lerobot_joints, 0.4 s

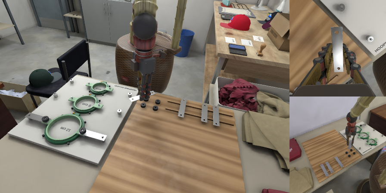R joints -38 4 34 110 1 31 60, 380 278 107, 0 1 -100, -39 -92 -1, 25. Torso joints 214. Base. Camera 832 615 559, -62 -45 -64, -61 79 4
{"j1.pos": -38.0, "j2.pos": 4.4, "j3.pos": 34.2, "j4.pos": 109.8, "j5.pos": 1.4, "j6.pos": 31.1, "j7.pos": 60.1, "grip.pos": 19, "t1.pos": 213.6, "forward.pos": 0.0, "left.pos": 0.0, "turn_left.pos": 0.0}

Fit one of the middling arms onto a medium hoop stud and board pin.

{"j1.pos": -24.8, "j2.pos": 8.4, "j3.pos": 33.6, "j4.pos": 105.3, "j5.pos": -0.3, "j6.pos": 32.0, "j7.pos": 82.9, "grip.pos": 0, "t1.pos": 213.6, "forward.pos": 0.1, "left.pos": 0.0, "turn_left.pos": 0.0}
